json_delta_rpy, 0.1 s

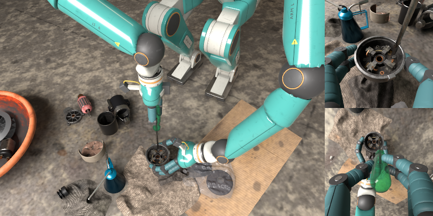R 488 57 273, 2 1 -100, -87 -49 -2, 13, tips 0 -15 145, 12 13 145, -12 18 146. L 509 73 82, 28 -83 -49, -95 -31 -2, 72, tips 0 46 145, 12 -43 146, -12 -43 146. Camera 828 325 846, -51 -36 -78, -54 84 -4

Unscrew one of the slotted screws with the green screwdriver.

{"right": {"position": {"x": 0.1, "y": -0.7, "z": -0.1}, "rotation": {"roll": 0.0, "pitch": 0.1, "yaw": -11.9}, "grip": 0.00}, "left": {"position": {"x": -0.6, "y": 0.6, "z": 0.4}, "rotation": {"roll": -0.1, "pitch": 0.0, "yaw": 1.6}, "grip": 0.46}}
